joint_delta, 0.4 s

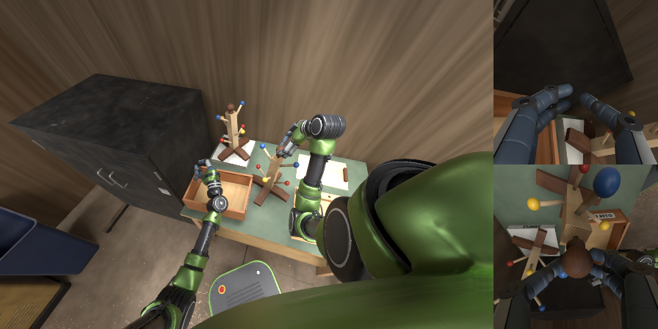R joints 30 16 135 21 -106 -153, 491 -337 359, 25 40 -88, -85 53 0, 30, tips 0 -22 144, 12 25 146, -12 24 146. L joints -36 3 89 -123 -31 -105, 639 16 227, 93 31 -21, 36 -59 72, 10, tips 0 14 145, 12 -13 147, -12 -14 147. Torso joints 665. Camera 102 -28 882, 56 -21 -80, -36 -93 0

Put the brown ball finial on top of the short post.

R497490489498511493485t500530486i500471488m500472488 L500500500500500500501t500500500i500500499m500500500
